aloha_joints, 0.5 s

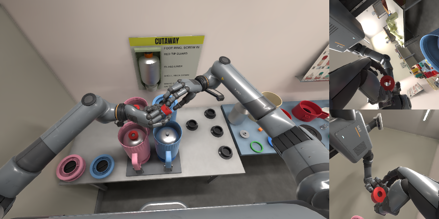R joints 36 40 -27 84 146 -91 -81, 462 -50 461, -40 74 -53, -27 46 85, 59, tips 17 10 124, 27 85 125, 6 85 124, -13 40 67. L joints 14 47 -27 119 133 -53 -156, 442 -18 448, 50 -86 -8, 85 51 -16, 25, tips 17 -18 123, 26 -73 125, 6 -45 64, -13 -42 57. Torso joints 801. Base. Camera 125 -4 869, 61 -3 -79, -5 -100 0
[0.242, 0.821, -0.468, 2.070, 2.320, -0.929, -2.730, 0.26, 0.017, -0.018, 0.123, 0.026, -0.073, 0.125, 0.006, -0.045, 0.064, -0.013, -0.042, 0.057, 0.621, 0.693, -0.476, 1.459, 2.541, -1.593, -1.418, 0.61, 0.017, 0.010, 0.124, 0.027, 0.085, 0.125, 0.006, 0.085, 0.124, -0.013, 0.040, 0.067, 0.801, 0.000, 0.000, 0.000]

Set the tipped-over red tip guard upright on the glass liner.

[0.242, 0.822, -0.468, 2.071, 2.320, -0.928, -2.730, 0.10, 0.018, -0.027, 0.122, 0.025, -0.066, 0.123, 0.006, -0.044, 0.065, -0.013, -0.042, 0.057, 0.573, 0.683, -0.480, 1.513, 2.518, -1.533, -1.448, 0.55, 0.017, 0.012, 0.124, 0.027, 0.081, 0.125, 0.006, 0.082, 0.124, -0.013, 0.040, 0.067, 0.801, 0.000, 0.000, 0.000]
